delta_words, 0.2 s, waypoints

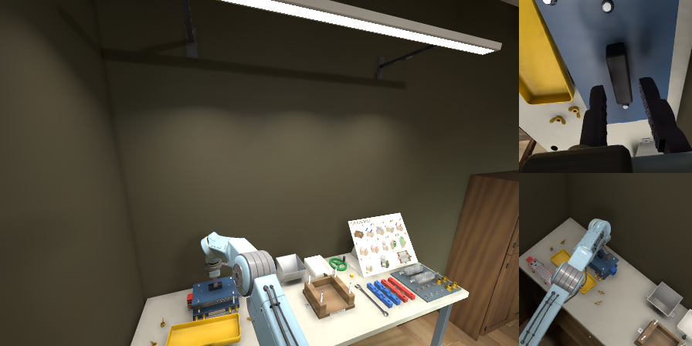R -198 648 664, 0 100 -1, -28 1 96, 30. Base. Camera 772, 0 21 98, 100 0 0

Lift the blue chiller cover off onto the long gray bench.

R left 1 down 3 B500500500
